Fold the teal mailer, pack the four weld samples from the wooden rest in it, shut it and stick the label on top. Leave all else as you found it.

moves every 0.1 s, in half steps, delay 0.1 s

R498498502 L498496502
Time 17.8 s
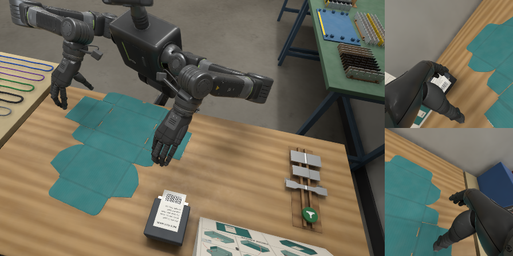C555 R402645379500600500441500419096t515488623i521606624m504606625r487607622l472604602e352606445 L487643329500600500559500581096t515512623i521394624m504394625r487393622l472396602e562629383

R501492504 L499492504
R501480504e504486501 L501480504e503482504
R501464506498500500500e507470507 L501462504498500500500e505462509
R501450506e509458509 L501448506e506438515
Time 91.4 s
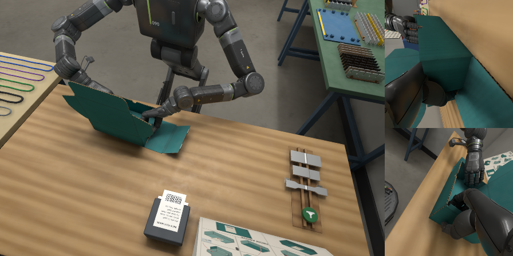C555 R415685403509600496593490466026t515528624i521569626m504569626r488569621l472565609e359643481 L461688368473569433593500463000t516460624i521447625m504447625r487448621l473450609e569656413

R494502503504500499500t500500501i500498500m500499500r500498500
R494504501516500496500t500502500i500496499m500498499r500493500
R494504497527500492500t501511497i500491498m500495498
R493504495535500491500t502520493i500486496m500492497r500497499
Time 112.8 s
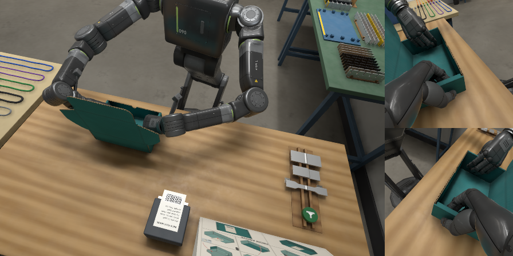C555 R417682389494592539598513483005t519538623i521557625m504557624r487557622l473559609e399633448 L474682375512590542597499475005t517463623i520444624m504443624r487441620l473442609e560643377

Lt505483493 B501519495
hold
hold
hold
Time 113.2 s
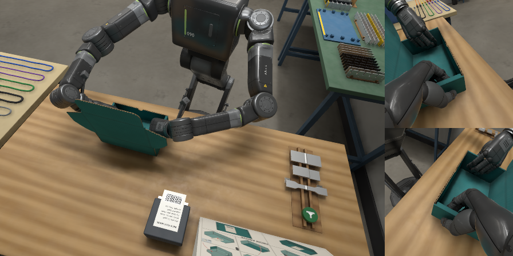C555 R422682387495592539598513482005t519538623i521557625m504557624r487557622l473559609e407633446 L478682372513590541596499474005t518463623i520444624m504443624r487441620l473442609e566643372

hold
hold
hold
hold
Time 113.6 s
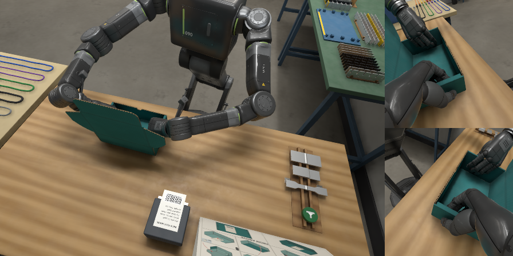C555 R421682388495592538598512482005t519538623i521557625m504557624r487557622l473559609e407633446 L478682373513590541596498474005t518463623i520444624m504443624r487441620l473442609e566643372

hold
hold
R502506502 L500508502
R502516502 L500516502
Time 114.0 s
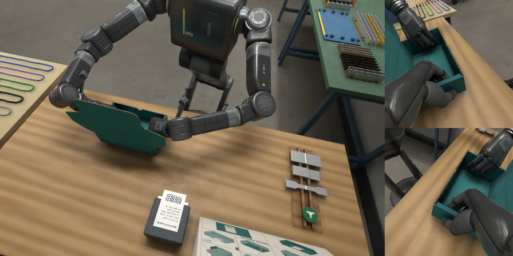C555 R421683387495592538598512482005t519538623i521557625m504557624r487557622l473559609e407633446 L478682373513590541596498474005t518463623i520444624m504443624r487441620l473442609e566643372

R502518502 L498520502
R502514500t500517493i500492496m500498499 L498514502
R502512500 L500512502
R502512502 L500514502
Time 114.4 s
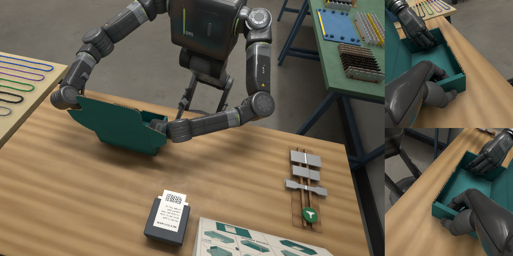C555 R421685387495592538598512482005t520537623i521557624m504557623r487556622l473559609e408634445 L478685373512590541596499474004t519463623i520444624m504443624r487441620l473442609e566644372

hold
Rt499517493i499494498m500499500
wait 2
Rt499509497i500497499m500499500 Lt501491497i500505498m500502499
Rt500500501i501500500m500499500 Lt499500500i500501500m500501500
